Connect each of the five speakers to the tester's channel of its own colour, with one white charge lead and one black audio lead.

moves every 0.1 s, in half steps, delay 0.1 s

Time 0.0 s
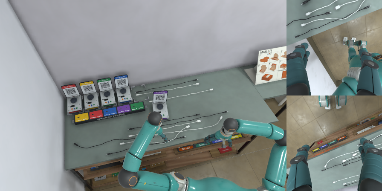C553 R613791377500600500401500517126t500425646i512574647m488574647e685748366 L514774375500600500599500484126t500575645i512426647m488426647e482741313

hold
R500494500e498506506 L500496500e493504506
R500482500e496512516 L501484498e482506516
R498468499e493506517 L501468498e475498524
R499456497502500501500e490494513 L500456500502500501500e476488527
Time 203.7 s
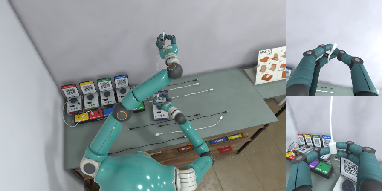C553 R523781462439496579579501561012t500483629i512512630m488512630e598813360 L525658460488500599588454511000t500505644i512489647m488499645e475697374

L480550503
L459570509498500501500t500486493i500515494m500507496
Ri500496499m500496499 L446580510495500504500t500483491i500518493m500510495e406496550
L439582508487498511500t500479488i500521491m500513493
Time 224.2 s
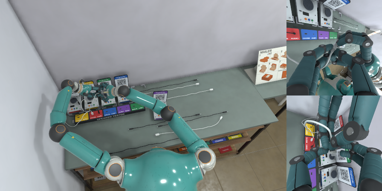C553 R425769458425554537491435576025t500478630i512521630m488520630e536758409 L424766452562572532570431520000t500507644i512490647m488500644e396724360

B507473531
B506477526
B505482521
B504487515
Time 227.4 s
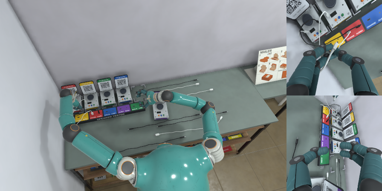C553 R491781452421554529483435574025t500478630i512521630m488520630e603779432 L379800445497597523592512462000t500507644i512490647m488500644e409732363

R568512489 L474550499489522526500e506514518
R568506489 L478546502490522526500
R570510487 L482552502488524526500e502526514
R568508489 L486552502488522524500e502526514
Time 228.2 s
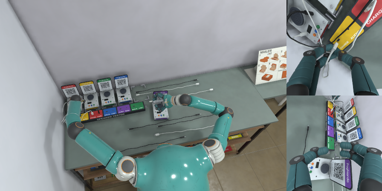C553 R517784448421554529483436574025t500478630i512521630m488520630e631780422 L372821445472595514570530436000t500507644i512490647m488500644e410740370

hold
hold
L502496496494498506500
L506490490488496512500e506498510
L508488490484496514500e510498510
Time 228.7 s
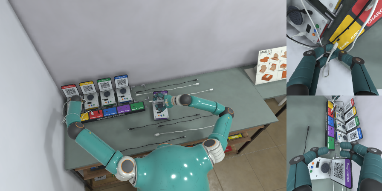C553 R517784448421554529483436574025t500478630i512521630m488520630e632780422 L371821445470595512571530436000t500507644i512490647m488500644e411740371

L506494488486496512500
L504510490492498508500
L504524492
L502532494498500500500
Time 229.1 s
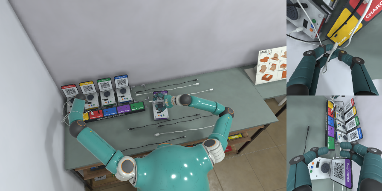C553 R517784448421554529483436575025t500478630i512521630m488520630e632780422 L373820442462593503569530435000t500507644i512490647m488500644e412740373

L500530498
L500520506
L498512510
L496504518
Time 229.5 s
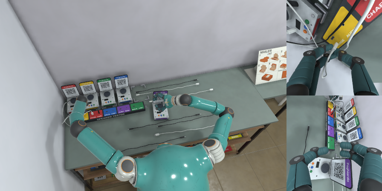C553 R517784448421554529483436574025t500478630i512521630m488520630e632780422 L373826442462593502570529434000t500507644i512490647m488500644e413743375

L496502522
L494500524
L494500522
L496500514
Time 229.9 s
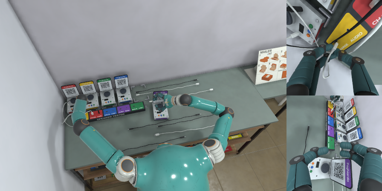C553 R517784448421554529483436574025t500478630i512521630m488520630e632780422 L372826446463593502570529434000t500507644i512490647m488500644e415746379

L500498504
L502496494
L502496488
L502498490
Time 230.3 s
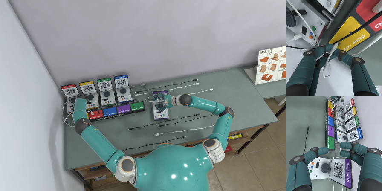C553 R517784448421554529483436574025t500478630i512521630m488520630e632779422 L372826447462593502569529434000t500507644i512490647m488500644e415746379

hold
hold
hold
L496504498
L494508498502500502500
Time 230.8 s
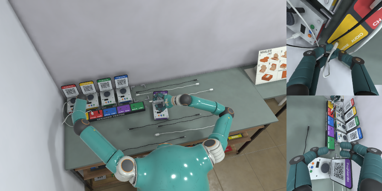C553 R517784448421554529483436574025t500478630i512521630m488520630e632780422 L372826446462593502570530434000t500507644i512490647m488500644e415746379

L496510498
L498508498
L498508500
L500512500t500486493i500514494m500505497
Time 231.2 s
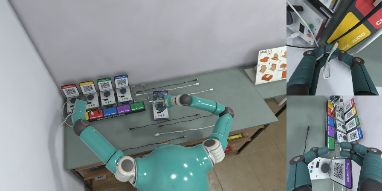C553 R517784448421554529483436574025t500478630i512521630m488520630e632780422 L371828446462592503569531435000t500507644i512490647m488500644e415746378

Lt500484491i500516493m500508496
Lt500481490i500519492m500510495
Lt500479488i500521490m500512494
Lt500477485i500524488m500514492
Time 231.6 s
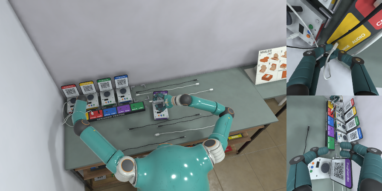C553 R517784448421554529483436574025t500478630i512521630m488520630e632780422 L371828446461592503569531435000t500505644i512489647m488501643e415747378

Lt500475483i500526487m500516491
hold
L498506498
L498510498m500514491
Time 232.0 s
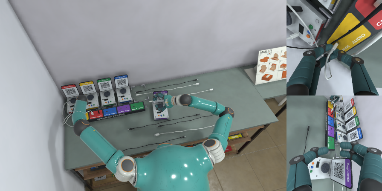C553 R517784448421554529483436574025t500478630i512521630m488520630e632780422 L371828446461592503569531435000t500505643i512489647m488502643e415747378

L498514498
L500516496
L500518496
L500520494
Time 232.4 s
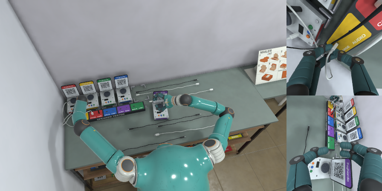C553 R517784448421554529483436574025t500478630i512521630m488520630e632780422 L371829446461592503569531435000t500504643i512489647m488502643e415747378

L500522494
hold
hold
hold
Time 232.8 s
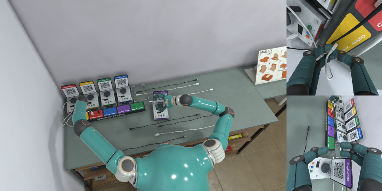C553 R517784448421554529483436574025t500478630i512521630m488520630e632780422 L371830446461592504569532435000t500503642i512488647m488502643e414747378

hold
L500520494
L500524494
L500526492
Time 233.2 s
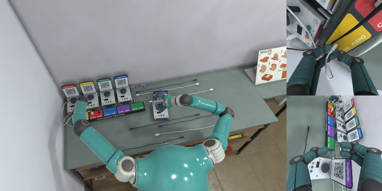C553 R517784448421554529483436574025t500478630i512521630m488520630e632780422 L372830446461592504569532435000t500503642i512488647m488502643e414748378

L500528492
hold
hold
hold
L500526494t500479487
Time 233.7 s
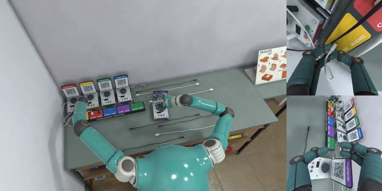C553 R517784447421554529483436574025t500478630i512521630m488520630e632780422 L372831446461592504569532435000t500501641i512487647m488502642e414748378

hold
L500526492
L500524494
L500516496
L498508496
L498500498
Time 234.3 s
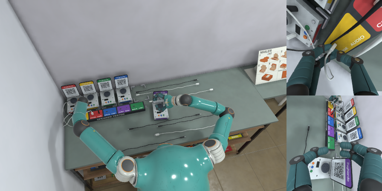C553 R517784447421554529483436574025t500478630i512521630m488520630e632780422 L372831445461592504569532435000t500501641i512486647m488502642e414748378

L498494498
L498494498
hold
hold
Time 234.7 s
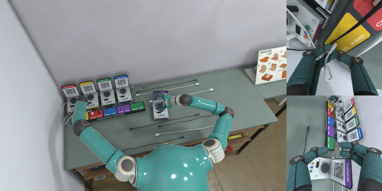C553 R517784448421554529483436574025t500478630i512521630m488520630e632780422 L372830446462592503569531435000t500502642i512487648m488502642e414747378

hold
L500502498
L500506498
Lt500487491i500520490m500505496
Lt500504500i500505496m500490502
